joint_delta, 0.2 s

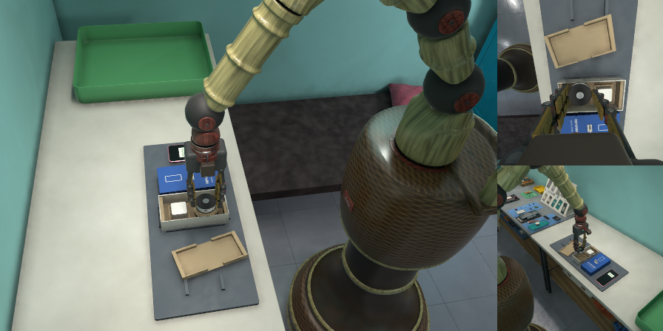R joints 2 30 18 100 1 32 -91, 596 -17 100, 0 1 -100, 100 -3 0, 50. Torso joints 247. Camera 710 718 1003, -20 -66 -72, -97 22 6

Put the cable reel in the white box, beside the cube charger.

R520514510495490482488494
